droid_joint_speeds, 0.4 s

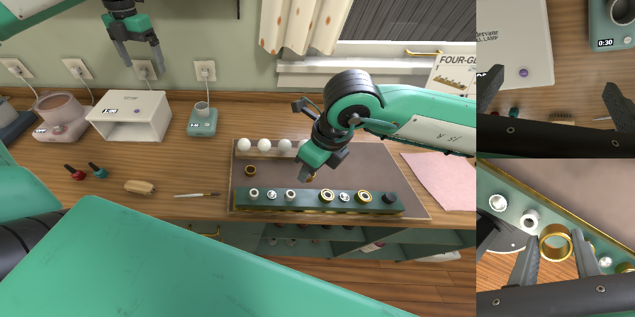R joints 92 29 -81 125 -84 97 38, 412 -62 996, 1 0 -100, 86 -52 1, 35. L joints 127 66 -112 93 105 -102 26, 556 468 1119, 0 0 -100, 0 -100 0, 110. Torso joints 585. Base. Camera 126 26 1369, 58 20 -79, 32 -95 0

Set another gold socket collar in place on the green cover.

[0.00, -0.11, -0.03, 0.12, 0.00, -0.04, 0.23, 0.78, 0.00, 0.00, 0.00, 0.00, 0.00, 0.00, 0.00, 0.00, -0.002, 0.000, 0.000, 0.000]
